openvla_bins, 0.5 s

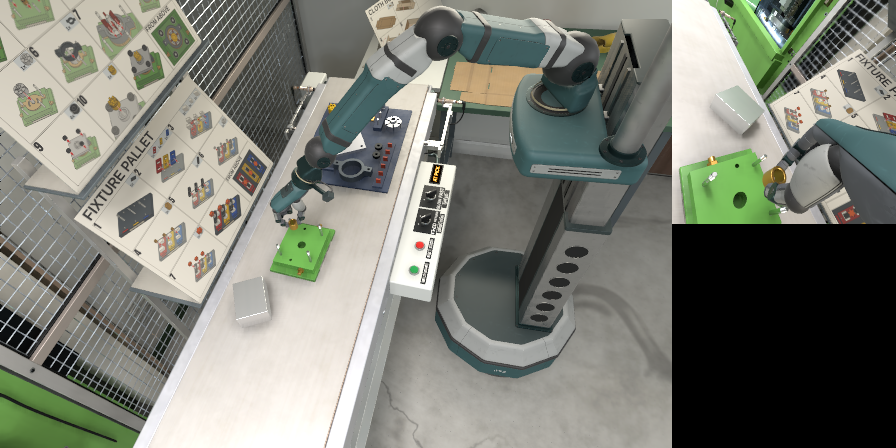R -118 -5 1189, 12 60 79, -97 25 -4, 10, tips 15 29 124, 15 62 125, 7 45 63. Base. Camera 1077, -12 -60 -79

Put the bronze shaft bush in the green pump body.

138 162 178 128 128 128 0 128 128 128 128 128 128 128 128 128 128 128 128
